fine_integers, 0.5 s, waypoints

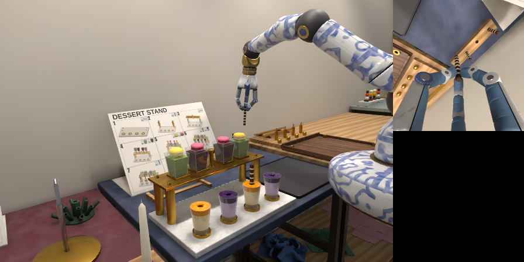R 670 -27 230, 17 -2 -99, 97 17 16, 8, tips 0 -12 146, 10 6 146, -10 6 146. Base. Camera -156 869 399, 78 -58 -22, -60 -80 -4
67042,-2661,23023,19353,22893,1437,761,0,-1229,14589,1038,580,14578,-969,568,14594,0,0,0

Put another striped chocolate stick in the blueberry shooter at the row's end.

51999,8920,28434,19409,22950,1310,0,0,-936,14461,651,377,14399,-543,305,14338,1,0,0
